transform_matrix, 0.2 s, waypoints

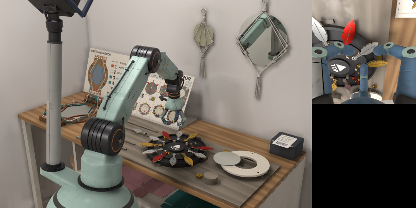R 590 156 96, 4 2 -100, 80 -60 3, 42, tips 0 -29 133, 25 14 133, -25 14 132. Base. Camera -857 -932 950, 71 59 -38, 64 -77 -2
matrix: 0.600 0.799 0.044 0.590 0.799 -0.601 0.017 0.156 0.040 0.025 -0.999 0.096; gripper: 0.042; thumb: 0.000 -0.029 0.133; index: 0.025 0.014 0.133; middle: -0.025 0.014 0.132
base: 0.000 0.000 0.000

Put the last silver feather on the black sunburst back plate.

matrix: 0.356 0.933 0.043 0.586 0.934 -0.357 0.022 0.167 0.036 0.033 -0.999 0.097; thumb: 0.000 -0.030 0.133; index: 0.026 0.014 0.133
